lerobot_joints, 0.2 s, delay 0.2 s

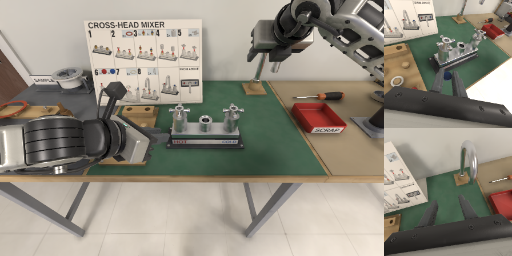R joints 81 43 -59 105 -130 89 53, 577 -199 225, 72 -2 -69, -3 -100 0, 50. L joints 66 57 -77 141 -143 58 52, 403 72 105, 62 -51 -59, -64 -77 0, 20. Torso joints 370. Base. Head -1 44. Camera 122 -1 398, 72 -1 -69, -2 -100 0
{"right_j1.pos": 80.9, "right_j2.pos": 42.6, "right_j3.pos": -59.4, "right_j4.pos": 104.7, "right_j5.pos": -130.1, "right_j6.pos": 89.3, "right_j7.pos": 53.1, "right_grip.pos": 46, "left_j1.pos": 66.5, "left_j2.pos": 56.8, "left_j3.pos": -77.1, "left_j4.pos": 141.1, "left_j5.pos": -143.3, "left_j6.pos": 57.6, "left_j7.pos": 52.4, "left_grip.pos": 18, "t1.pos": 370.5, "forward.pos": 0.0, "left.pos": 0.0, "turn_left.pos": 0.0, "pan.pos": -1.0, "tilt.pos": 43.9}

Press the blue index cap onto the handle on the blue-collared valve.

{"right_j1.pos": 83.9, "right_j2.pos": 41.9, "right_j3.pos": -57.8, "right_j4.pos": 87.9, "right_j5.pos": -130.8, "right_j6.pos": 77.4, "right_j7.pos": 39.5, "right_grip.pos": 46, "left_j1.pos": 73.9, "left_j2.pos": 36.6, "left_j3.pos": -77.0, "left_j4.pos": 130.3, "left_j5.pos": -137.8, "left_j6.pos": 63.4, "left_j7.pos": 51.6, "left_grip.pos": 9, "t1.pos": 370.5, "forward.pos": 0.1, "left.pos": 0.0, "turn_left.pos": 0.0, "pan.pos": -1.0, "tilt.pos": 43.9}
